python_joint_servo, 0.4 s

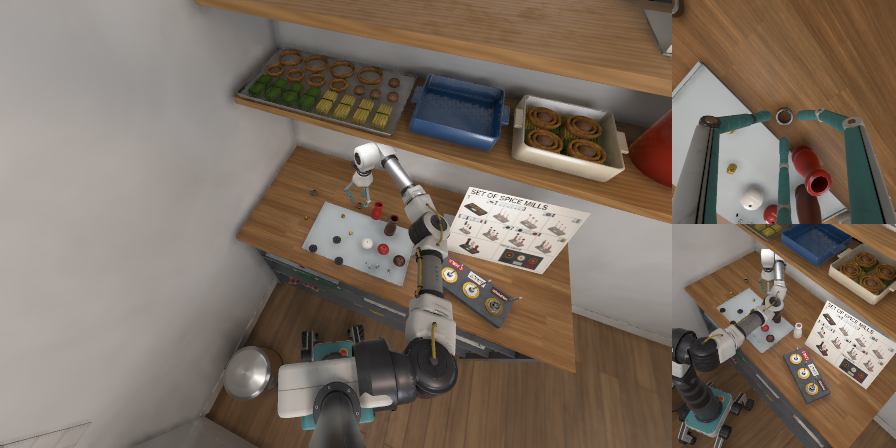R joints 80 24 -69 46 -109 94 -63, 717 -186 52, 0 0 -100, -14 -99 0, 45, tips 0 -29 199, 25 15 199, -25 14 199. Torso joints 363. Base. Camera 71 -13 1010, 48 -4 -88, -10 -100 0
arm.servo_j([1.402, 0.425, -1.200, 0.805, -1.908, 1.641, -1.093])
arm.gripper.move(0.045)
arm.move_thumb(0.000, -0.029, 0.199)
arm.move_index(0.025, 0.015, 0.199)
arm.move_middle(-0.025, 0.014, 0.199)
torso.move(0.363)
base.move(0.000, 0.000, 0.000)

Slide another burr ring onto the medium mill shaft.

arm.servo_j([1.386, 0.428, -1.202, 0.807, -1.910, 1.626, -1.094])
arm.gripper.move(0.042)
arm.move_thumb(0.000, -0.027, 0.199)
arm.move_index(0.022, 0.013, 0.199)
arm.move_middle(-0.022, 0.012, 0.199)
